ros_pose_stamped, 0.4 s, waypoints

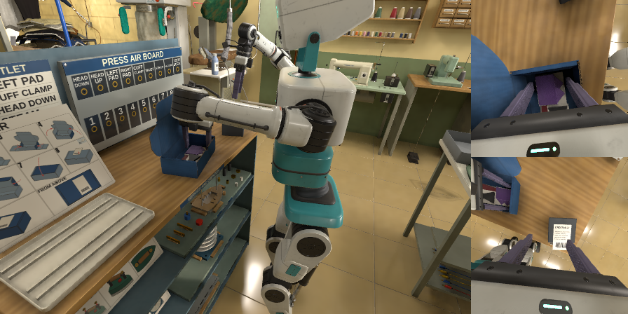R 333 -300 222, 14 0 -99, 0 -100 0, 90. L 464 -89 30, 9 -26 -96, -99 4 -10, 85. Base. Camera 142 832 525, 14 -86 -49, -98 -18 3
right_pose: {position: {x: 0.3334, y: -0.3003, z: 0.2216}, orientation: {x: 0.998, y: 0.001, z: 0.070, w: 0.002}}
right_gripper: {position: 0.0898}
left_pose: {position: {x: 0.4644, y: -0.0891, z: 0.0302}, orientation: {x: 0.682, y: -0.718, z: 0.126, w: 0.056}}
left_gripper: {position: 0.0850}
base: {forward: 0.0000, left: 0.0000, turn_left: 0.000}

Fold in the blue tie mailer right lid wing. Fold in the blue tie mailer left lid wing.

right_pose: {position: {x: 0.3571, y: -0.2909, z: 0.2216}, orientation: {x: 0.996, y: -0.079, z: 0.039, w: -0.024}}
left_pose: {position: {x: 0.4644, y: -0.0891, z: 0.0552}, orientation: {x: 0.683, y: -0.718, z: 0.126, w: 0.056}}
